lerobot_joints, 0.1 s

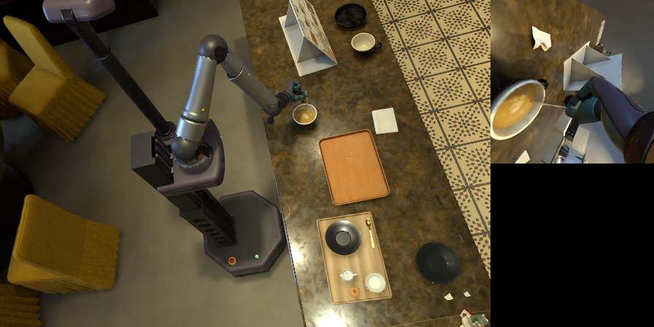R joints -50 55 -29 115 -33 -55 -42, 531 279 135, 83 8 -56, -20 97 -15, 0, tips 15 38 125, 17 51 125, 6 45 65, -10 41 58, -22 41 52. Torso joints 973. Base. Camera 440 -692 1532, -14 44 -89, 97 -13 -21
{"j1.pos": -50.3, "j2.pos": 54.6, "j3.pos": -29.3, "j4.pos": 114.6, "j5.pos": -33.4, "j6.pos": -55.0, "j7.pos": -42.2, "grip.pos": 0, "thumb_x.pos": 14.7, "thumb_y.pos": 38.4, "thumb_z.pos": 124.6, "index_x.pos": 16.7, "index_y.pos": 50.7, "index_z.pos": 125.4, "middle_x.pos": 6.4, "middle_y.pos": 45.0, "middle_z.pos": 64.6, "ring_x.pos": -10.0, "ring_y.pos": 41.4, "ring_z.pos": 58.1, "little_x.pos": -21.7, "little_y.pos": 41.0, "little_z.pos": 52.3, "t1.pos": 972.9, "forward.pos": 0.0, "left.pos": 0.0, "turn_left.pos": 0.0}

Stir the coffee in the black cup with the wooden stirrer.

{"j1.pos": -45.9, "j2.pos": 54.5, "j3.pos": -31.0, "j4.pos": 118.0, "j5.pos": -37.4, "j6.pos": -60.7, "j7.pos": -43.4, "grip.pos": 0, "thumb_x.pos": 15.9, "thumb_y.pos": 46.2, "thumb_z.pos": 122.5, "index_x.pos": 17.7, "index_y.pos": 43.3, "index_z.pos": 123.2, "middle_x.pos": 6.4, "middle_y.pos": 45.0, "middle_z.pos": 64.6, "ring_x.pos": -10.0, "ring_y.pos": 42.0, "ring_z.pos": 57.5, "little_x.pos": -21.2, "little_y.pos": 40.5, "little_z.pos": 52.5, "t1.pos": 973.0, "forward.pos": 0.0, "left.pos": -0.2, "turn_left.pos": 0.0}
